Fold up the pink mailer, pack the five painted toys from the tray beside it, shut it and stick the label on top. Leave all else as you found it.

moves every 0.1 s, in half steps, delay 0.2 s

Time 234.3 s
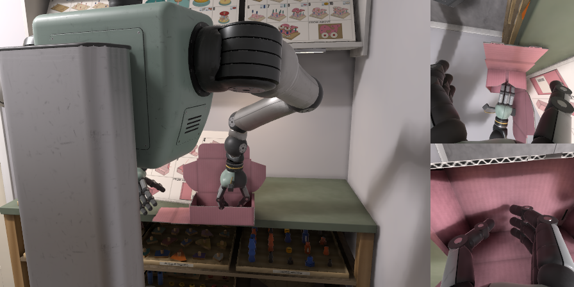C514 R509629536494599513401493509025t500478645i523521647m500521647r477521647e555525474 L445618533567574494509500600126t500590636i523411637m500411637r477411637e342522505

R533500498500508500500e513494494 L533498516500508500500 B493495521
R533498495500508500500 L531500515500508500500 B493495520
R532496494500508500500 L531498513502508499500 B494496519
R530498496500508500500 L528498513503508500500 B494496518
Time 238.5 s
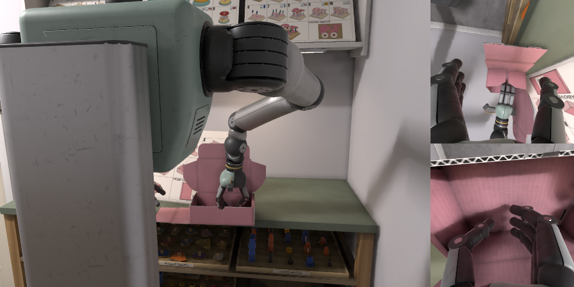C514 R509629537494599513401493509025t500478645i523521647m500521647r477521647e557524476 L445618533566574494508501600126t500576645i523426647m500426647r477426646e346525494

R507518494 L514490482471460514500t500489500i500510500m500510500r500510500
R507520494i500499500 L512492482470462512500t500490500i500510500m500510500r500510500
R505518495499500498500t500498501 L511494487470462512500t500492500i500511500m500511500r500511500
Rt500497502i500498500 L508496490472462510500t500494500i500511500m500511500r500511500
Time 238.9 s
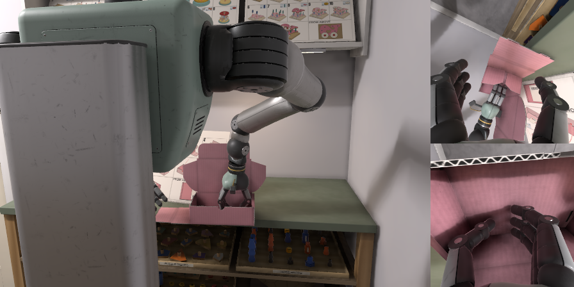C514 R511631536494599513401492509024t500479644i523522646m500521647r477521647e557525475 L448616529561579496478522595108t500564645i523438647m500438647r477438647e347525494

L502498493473462507500t500494500i500511500m500511500r500511500
R505518495i500497501 L496502493474458503500t500493500i500511500m500511500r500511500
Rt500496502 L492506494477456498500t500492499i500511500m500511500r500512500
L488508495478456494500t500491499i500510500m500510500r500510500
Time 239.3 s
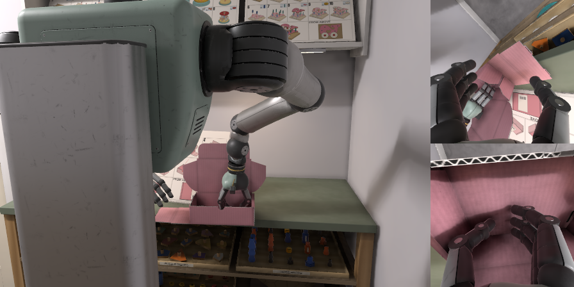C514 R511631536494599513401493509024t500479644i523523646m500521647r477521647e557525476 L448616527557582496450539578088t500557646i523451647m500451647r477451647e347527494

Rt500495502i500496500 L485510500478456494500t500491500i500504500m500504500r500505500e480506480
L485512500478456496500t500490500i500504500m500504500r500503500
Rt500495502 L487512499478458496500t500490500
L489518497478460496500t500499500i500503500m500503500r500503500
